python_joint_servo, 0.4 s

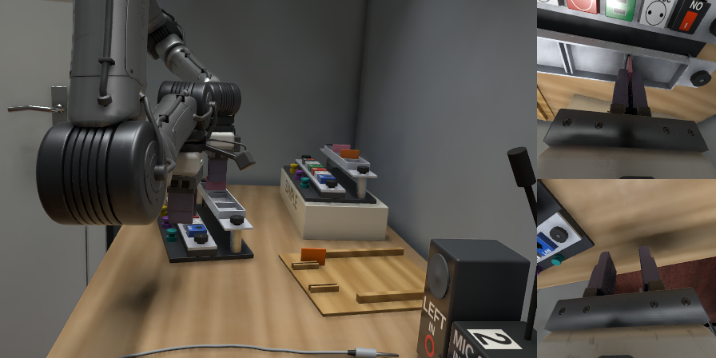R joints -7 23 -63 127 4 -103 85, 146 -59 125, 0 0 -100, -33 -95 0, 34. L joints 40 56 -93 121 40 -69 -108, 284 249 116, 0 0 -100, 6 100 0, 2. Torso joints 551. Camera -14 -864 362, 35 91 -21, 94 -34 6
right.servo_j([-0.116, 0.399, -1.098, 2.210, 0.077, -1.805, 1.487])
right.gripper.move(0.034)
left.servo_j([0.699, 0.982, -1.631, 2.107, 0.705, -1.199, -1.888])
left.gripper.move(0.002)
torso.move(0.551)

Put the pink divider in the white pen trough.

left.servo_j([0.687, 0.969, -1.636, 2.079, 0.693, -1.181, -1.890])
left.gripper.move(0.000)
